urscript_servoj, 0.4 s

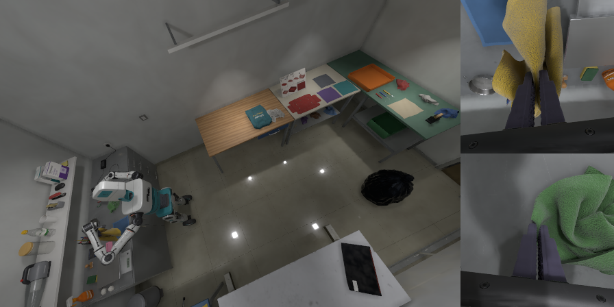R joints 90 26 -109 45 -77 76 -158, 627 -290 90, 2 0 -100, 8 100 0, 4. L joints 136 55 -91 120 104 -101 75, 410 243 431, 46 9 -88, -18 98 0, 8. Torso joints 396. Base. Camera -999 653 1852, 0 -48 -87, -95 28 -16
servoj([1.5705, 0.4493, -1.9077, 0.7836, -1.3372, 1.3210, -2.7518]) # right
rq_move(247) # right
servoj([2.3658, 0.9599, -1.5872, 2.0906, 1.8145, -1.7689, 1.3023]) # left
rq_move(239) # left
set_torso([0.396])
set_base([0.000, 0.000, 0.0000])

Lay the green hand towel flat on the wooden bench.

servoj([1.6918, 0.4886, -1.9358, 0.9217, -1.3153, 1.3596, -2.6581]) # right
rq_move(255) # right
servoj([2.3671, 0.9597, -1.5863, 2.0908, 1.8153, -1.7695, 1.3021]) # left
rq_move(245) # left
set_base([0.000, 0.000, -0.0001])
